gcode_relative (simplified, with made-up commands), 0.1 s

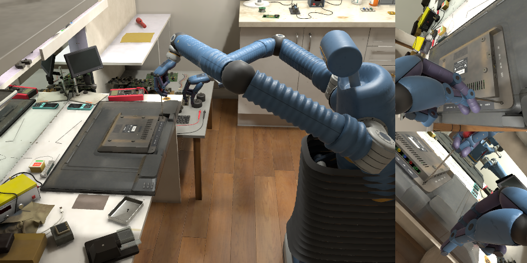R 772 -269 85, 34 5 -94, 93 13 35, 3, tips 16 28 144, 15 57 142, 6 35 83, -9 31 70. L 867 -168 173, -11 11 -99, -83 -56 3, 0, tips 17 -53 142, 24 -36 139, 5 -46 143, -9 -36 58. Camera 533 1428 952, 10 -85 -52, -99 -10 -3

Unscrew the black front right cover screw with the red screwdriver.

T1 G91 G1 X0.4 Y0.3 Z-0.2 A0.0 B0.0 C0.0 S4.1
T2 G91 G1 X3.2 Y-1.9 Z-0.4 A0.1 B0.2 C9.0 S0.0
